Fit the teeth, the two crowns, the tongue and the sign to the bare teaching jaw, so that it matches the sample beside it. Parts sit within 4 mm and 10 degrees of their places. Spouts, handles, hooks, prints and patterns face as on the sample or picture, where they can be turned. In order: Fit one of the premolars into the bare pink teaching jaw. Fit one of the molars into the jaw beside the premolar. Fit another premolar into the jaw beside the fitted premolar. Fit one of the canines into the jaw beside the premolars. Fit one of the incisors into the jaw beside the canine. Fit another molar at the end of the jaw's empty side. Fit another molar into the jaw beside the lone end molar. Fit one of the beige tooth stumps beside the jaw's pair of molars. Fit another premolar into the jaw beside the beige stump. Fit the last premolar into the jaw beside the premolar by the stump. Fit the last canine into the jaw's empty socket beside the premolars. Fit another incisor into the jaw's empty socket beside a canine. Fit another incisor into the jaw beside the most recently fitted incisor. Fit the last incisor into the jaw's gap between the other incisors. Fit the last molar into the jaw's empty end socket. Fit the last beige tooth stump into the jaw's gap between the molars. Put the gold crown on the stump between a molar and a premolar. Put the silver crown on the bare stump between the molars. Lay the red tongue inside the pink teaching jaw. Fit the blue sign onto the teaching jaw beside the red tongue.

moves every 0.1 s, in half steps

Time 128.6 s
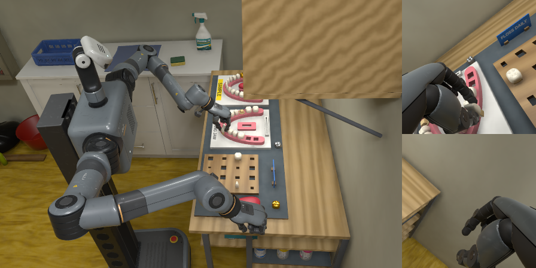C543 R511735395500600500600500501013t517526623i525566625m506544575r487540567e398683376 L496786558500600500400500501002t516467623i524442625m506455563r487458557e409720626

L512500626502516500500
L511502620500516500500
L511508610500516500500
L510524584500512498500
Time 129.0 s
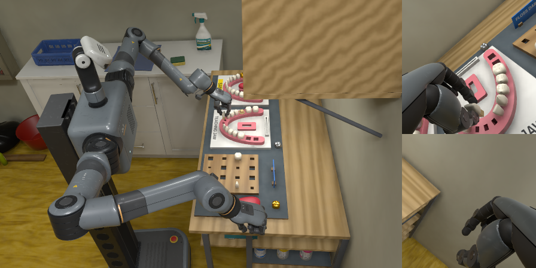C543 R511735394500600500600500501013t517526623i525566625m506544575r487540567e398683376 L498787585500600500401500514002t516467623i524442625m506455563r487458557e401700627

L507540554500506498500
L503540524500502500500
L499528506
L500512500500500500500
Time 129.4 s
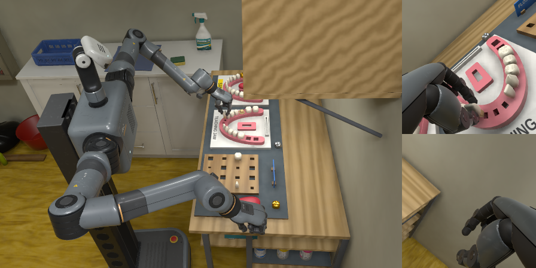C543 R511735395500600500600500501013t517526623i525566625m506544575r487540567e397683376 L499795595500600500402500519002t516467623i524442625m506455563r487458557e401704628

L500502498
hold
hold
L500504502497498496500
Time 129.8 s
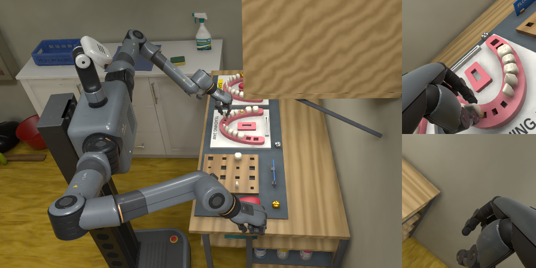C543 R511735394500600500600500501013t517526623i525566625m506544575r487540567e397683376 L499795595501600500402501519002t516467623i524442625m506455563r487458557e401704628

L500508502497496495500
L498512502497498495500e496508501
L498510500e500504500
L498510500
